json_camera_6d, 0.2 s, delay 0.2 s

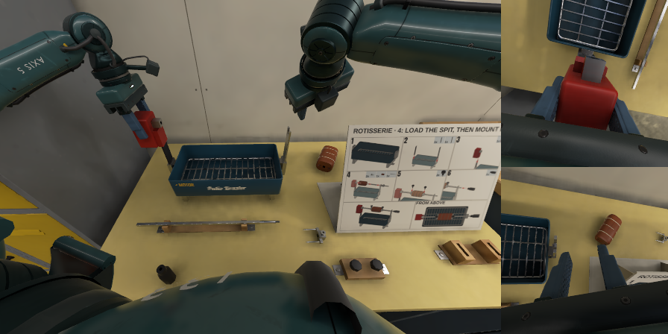R 142 -136 433, 19 19 96, 90 -43 -9, 35. L -281 -106 490, 14 71 69, 2 69 -72, 52. Base. Head 18 44. Camera 500, 0 -72 -69
{"right": {"position": [0.142, -0.136, 0.433], "rotation": [-0.399, -0.881, 0.254, 0.898, -0.432, -0.089], "gripper": 0.035}, "left": {"position": [-0.281, -0.106, 0.490], "rotation": [0.990, -0.116, -0.079, 0.024, 0.693, -0.720], "gripper": 0.052}, "base": [0.000, 0.000, 0.000], "head": [0.313, 0.768]}

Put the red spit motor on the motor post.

{"right": {"position": [0.142, -0.136, 0.433], "rotation": [-0.399, -0.881, 0.254, 0.898, -0.432, -0.089], "gripper": 0.035}, "left": {"position": [-0.281, -0.087, 0.507], "rotation": [0.990, -0.116, -0.079, 0.024, 0.694, -0.720], "gripper": 0.042}, "base": [0.000, 0.000, 0.000], "head": [0.312, 0.767]}
